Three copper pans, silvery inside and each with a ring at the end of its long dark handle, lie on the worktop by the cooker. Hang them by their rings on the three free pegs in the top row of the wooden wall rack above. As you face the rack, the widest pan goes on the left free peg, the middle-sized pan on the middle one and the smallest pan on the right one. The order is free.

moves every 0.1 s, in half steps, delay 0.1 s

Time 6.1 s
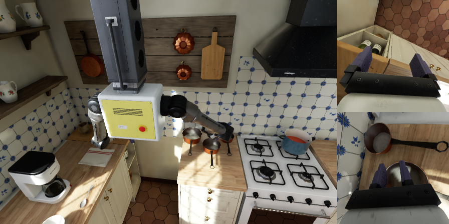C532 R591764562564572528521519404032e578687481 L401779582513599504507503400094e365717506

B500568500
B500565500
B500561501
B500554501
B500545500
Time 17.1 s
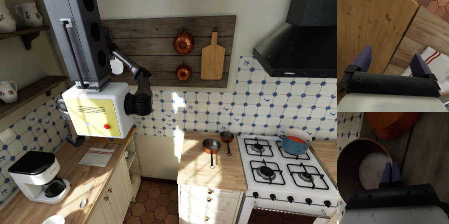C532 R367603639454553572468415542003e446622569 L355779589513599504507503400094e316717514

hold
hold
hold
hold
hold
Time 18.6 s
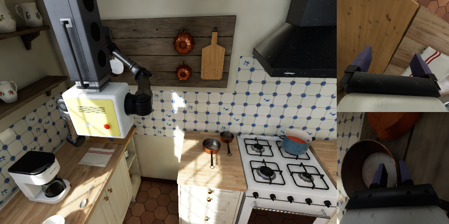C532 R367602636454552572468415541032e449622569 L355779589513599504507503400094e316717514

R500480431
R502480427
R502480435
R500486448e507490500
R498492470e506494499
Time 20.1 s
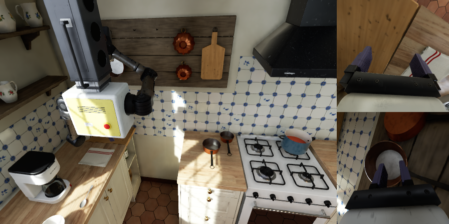C532 R373602613456554572456417535032e459624570 L355779589513599504507503400094e316717514

R589580462513476454500
R594584466513476451500e606520480
R596584469513476451500
R597582475512476453500
R598582478511478454500
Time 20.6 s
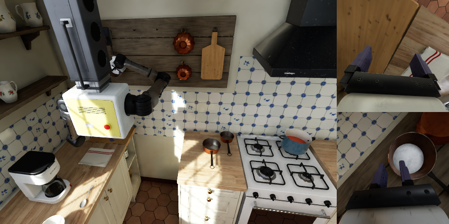C532 R396622604465562571421440513032e484631566 L355779589513599504507503400094e316718514

R600584482508478455500
R599580483508480455500
R600580486507480457500e591512444
R601580487507480457500
R603580488506482458500
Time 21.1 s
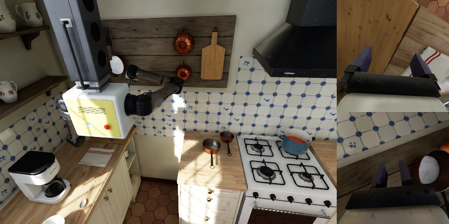C532 R421643599477567571403475492032e509636554 L355779589513599504507503400094e316718514

R601580487506484458500
R601578487503484459500
R600578489503484459500e562508430
R601578487501484458500e557502430
R602576485500484460500
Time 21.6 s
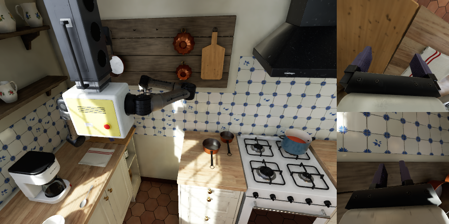C532 R447664596492570571404513476032e528640536 L355778589513599504507503400094e316717514

R602576483499486461500
R601576480497486460500
R602576478497486460500
R602574478496488459500
R601574473493488460500e527502436
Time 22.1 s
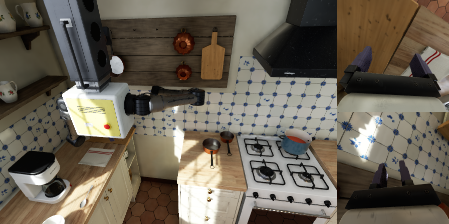C532 R474684591507570571419545464032e540643517 L355779589513599504507503400094e316717514

R599574472492488461500e524496441
R603574467492488461500
R599572464490488460500
R600572460487488461500
R598572459486490462500
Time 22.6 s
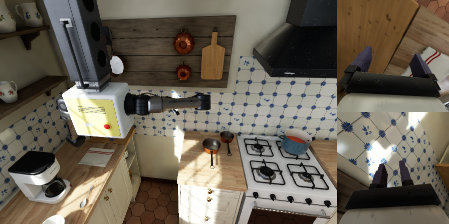C532 R500703583525570567444567452032e546643501 L355779589513599504507503400094e316717514

R598572456483490463500
R596572455481490464500
R595570452480490465500e506498473
R596568451480490465500e504498479
R596568448477488466500
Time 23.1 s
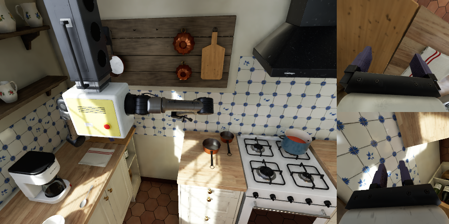C532 R528723571543568559476572435032e548644490 L355779589513599504507503400094e316717514

R594570444475490469500
R592570443474490471500
R594568444472490470500
R592568443471490472500
R592568443469490475500
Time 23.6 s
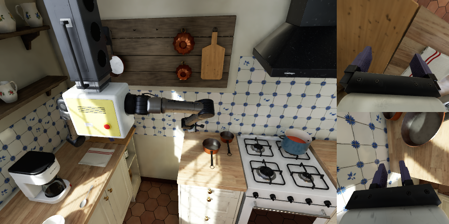C532 R550740558555567549499560420032e548647487 L355779589513599504507503400094e316717514

R593570441468490477500e494520517
R589568443466490478500
R586562448467492481500
R577558452468492484500e487538513
R559544464474494488500
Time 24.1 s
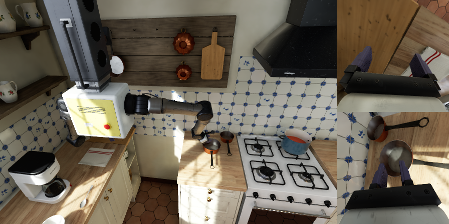C532 R574757543565567535517533407032e546653491 L355779589513599504507503400094e316718514

R541532474483496494500
R519516489492498497500
R506506494
hold
hold
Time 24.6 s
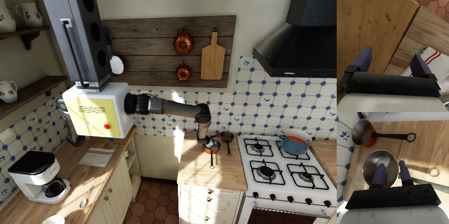C532 R583764537568567529522519404032e544658493 L355779589513599504507503400094e316717514

R511522502500500500500
R521544501
R519554503
R516550505
R512546508498498499500
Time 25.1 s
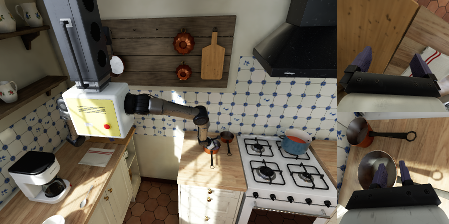C532 R586773538568567529522519404032e539668498 L355779589513599504507503400094e316717514

R506544509500498500468
R503540509500500500500
R503536509
R503522507
hold
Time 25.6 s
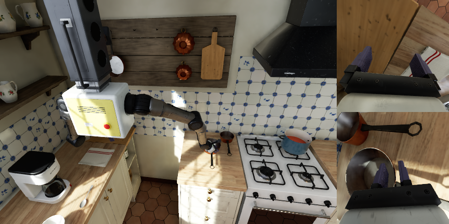C532 R588783540568567529523518404023e533677501 L355779589513599504507503400094e316717514

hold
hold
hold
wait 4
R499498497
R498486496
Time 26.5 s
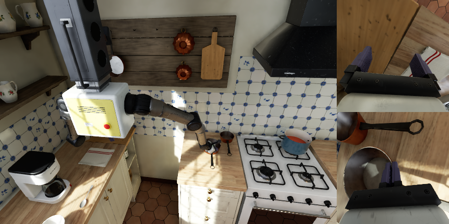C532 R588784540568567529523518404003e532679502 L355779590513599504507503400094e316717514

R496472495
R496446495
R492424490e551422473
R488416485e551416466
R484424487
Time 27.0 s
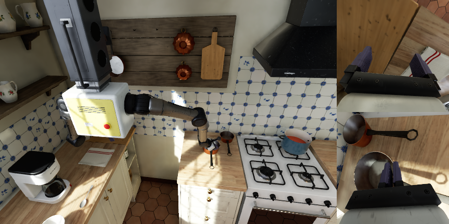C532 R586772538568567529523518404004e539668498 L355779589513599504507503400094e316717514

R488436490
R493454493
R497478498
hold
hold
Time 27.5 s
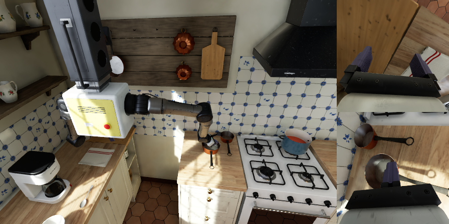C532 R584760536568567529523518404000e546654490 L355779589513599504507503400094e316717514

R493518500500500500532
R486532500
R486528500
hold
hold
